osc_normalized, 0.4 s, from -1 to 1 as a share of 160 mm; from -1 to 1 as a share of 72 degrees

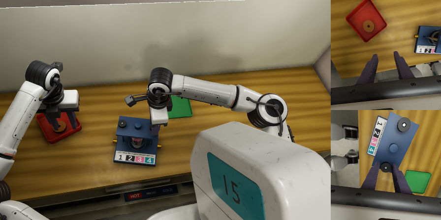R 463 54 171, 0 0 -100, 100 -4 0, 35. L 495 346 198, 0 0 -100, -8 -100 0, 45. Camera 43 187 990, 50 -19 -85, -19 -98 11

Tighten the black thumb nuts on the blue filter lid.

[0.001, 0.000, 0.000, 0.000, -0.001, 0.004, 0.51, 0.000, 0.000, 0.000, 0.000, 0.000, 0.000, 0.29]
